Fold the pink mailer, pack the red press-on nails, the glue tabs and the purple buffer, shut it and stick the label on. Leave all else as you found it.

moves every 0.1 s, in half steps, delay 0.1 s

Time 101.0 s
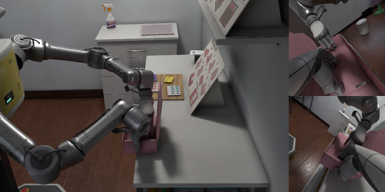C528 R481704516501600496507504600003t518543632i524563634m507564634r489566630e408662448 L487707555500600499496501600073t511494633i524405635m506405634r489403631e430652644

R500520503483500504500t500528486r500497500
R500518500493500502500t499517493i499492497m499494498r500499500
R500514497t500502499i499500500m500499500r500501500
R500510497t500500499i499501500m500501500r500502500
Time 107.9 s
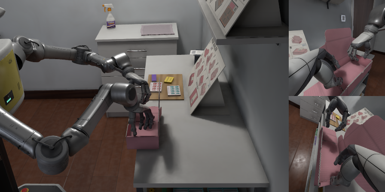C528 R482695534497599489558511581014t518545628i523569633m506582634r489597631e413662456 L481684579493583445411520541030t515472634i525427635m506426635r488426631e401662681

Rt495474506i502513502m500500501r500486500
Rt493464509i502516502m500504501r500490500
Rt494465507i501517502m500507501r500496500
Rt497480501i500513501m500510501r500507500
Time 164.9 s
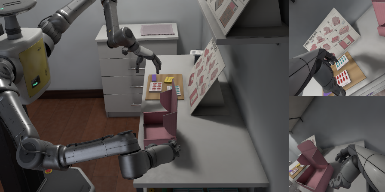C528 R503679491495547588600500506064t512511634i525591635m506591635r489591632e397665472 L498673642501599517400500505090t510502634i525396635m506396635r489396631e444570704

B514541482
B511531486
B507520491
hold
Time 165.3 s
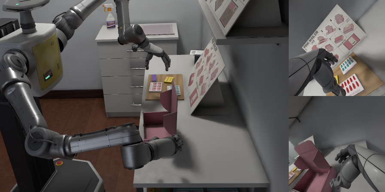C528 R506679497499547588600500502064t512511634i525591635m506591635r489591632e399665480 L508672649502599517400500510090t510502634i525396635m506396635r489396631e454570711

hold
hold
hold
hold
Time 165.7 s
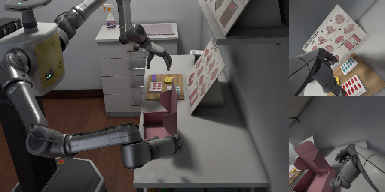C528 R506679497499547588600500501064t512511634i525591635m506591635r489591632e399665482 L509672649502598517401500511090t510502634i525396635m506396635r489396631e456570712

hold
hold
hold
L490520508e512526508
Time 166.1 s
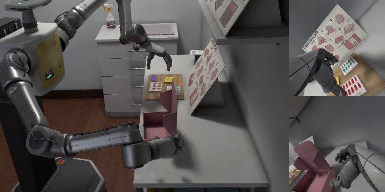C528 R507679497499547588600500501064t512511634i525591635m506591635r489591632e399665482 L509672649502599517401500511090t510502634i525396635m506396635r489396631e456571712

L486544515e519552520
L484564523e523574532
L483570525500502500500e520584535
L483574522e518588533
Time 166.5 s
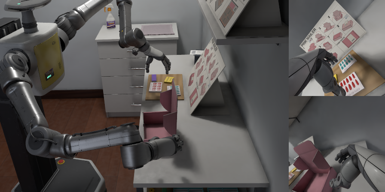C528 R507679497499547588600500501064t512511634i525591635m506591635r489591632e399665482 L507682652502598518401500511090t510502634i525396635m506396635r489396631e459584718

L484574518e518586525
L488572513e518578516
L492568509e516574509
L495556506e513558504
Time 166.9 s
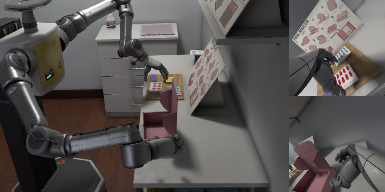C528 R506679497499547588600500501064t512511634i525591635m506591635r489591632e399665482 L504695655502598518401500511090t510502634i525396635m506396635r489396631e462596722

L497542503
L499522501
hold
hold
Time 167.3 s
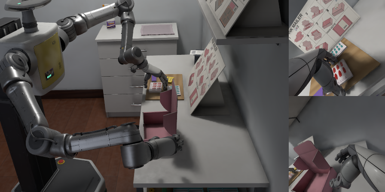C528 R507679497499547588600500501064t512511634i525591635m506591635r489591632e399665482 L504705655502598518401500511090t510502634i525396635m506396635r489396631e464605723

hold
Lt500497500i500504500m500504500r500505500
Lt501496500i500505500m500506500r500506500
Lt501496500i500505500r500506500
Lt501496500i500505500m500505500r500506500
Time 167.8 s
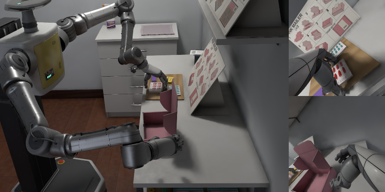C528 R506679497499547588600500501064t512511634i525591635m506591635r489591632e399665482 L504705655502598517401500511084t510500634i525399635m506399635r489400631e464605723

Lt501496500i500505500m500505500r500506500
Lt501496500i500505500m500505500r500506500
Lt501496500i500505500m500505500r500506500
Lt501496500i500506500m500505500r500505500
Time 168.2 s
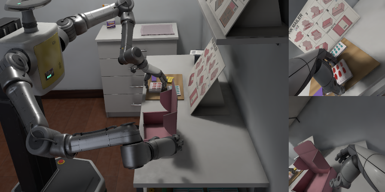C528 R506679497499547588600500501064t512511634i525591635m506591635r489591632e399665482 L504705655502598517401500511074t511495634i525405635m506405635r489407631e464605723

Lt501495500i500505500m500505500r500505500
Lt500501500i500505500m500500501r500505500
Lt500499500i500501500r500502500
Lt500491500i500503500m500502500
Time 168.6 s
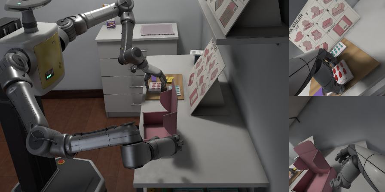C528 R506679497499547588600500501064t512511634i525591635m506591635r489591632e399665482 L504705655502598517401500511068t511494634i525410635m506409636r489413631e464605723

Lt501483500i500506500m500504499
Lt501480499i500509500m500506499r500502500
Lt501482499i500510500
Lt501482498i499511499m500506499
Lt501482498
Lt501482498
Lt501482499m500506499
L499482501t501482499
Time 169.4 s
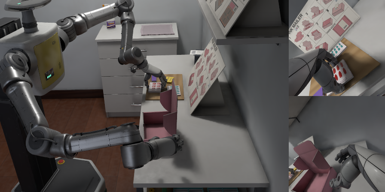C528 R506679497499547588600500501064t512511634i525591635m506591635r489591632e399665482 L504705655502598517401500511065t512491634i525410635m506409635r489413631e464605723

L499452501t501482499
L497422500500504500500t501482499r500502500
L497404500500508500500t501482499e468440520
L494406489500518500500t501482498e470442515
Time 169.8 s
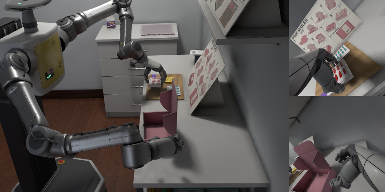C528 R506679497499547588600500501064t512511634i525591635m506591635r489591632e399665482 L504691655503598517401500514065t512491634i525410635m506409635r489414631e459597726

L489422471500528500500t501482498e478456509
L482448451500536500500t501482498r500502500e494472495
L479474434500540500500t500482499
L476490426500540500500t500482499
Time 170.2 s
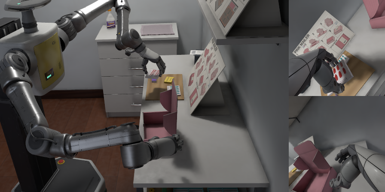C528 R506679497499547588600500501064t512511634i525591635m506591635r489591632e399665482 L502680648506598516406500534065t512491634i525410635m506409635r489415631e456590727

L475496423500540500500t500482499
L473498423500540500500t500481499e528496458
L473498423499540501500t500481499e528496455
L473498423499540501500t500482498e526496456
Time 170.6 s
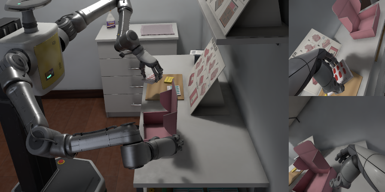C528 R507679497499547588600500501064t512511634i525591635m506591635r489591632e399665482 L497679629511598514422500562065t512491634i525410635m506409635r489415631e462589718

L475498423499540501500t500482498e526498454
L475498423499540499500t500482498e526498451
L474496425499540499500t500482499
L474496425497540500500t500482499
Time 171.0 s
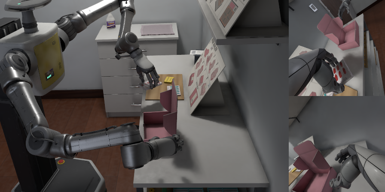C528 R507679497499547588600500501064t512511634i525591635m506591635r489591632e399665482 L492679613515598511443500582065t512491634i525410635m506409635r489415631e467588708

L474498425499540501500t500482499
L477498425499540501500t500481498
L474498425499540501500t500481498e517488434
L476496426499540499500t500482498e514484431
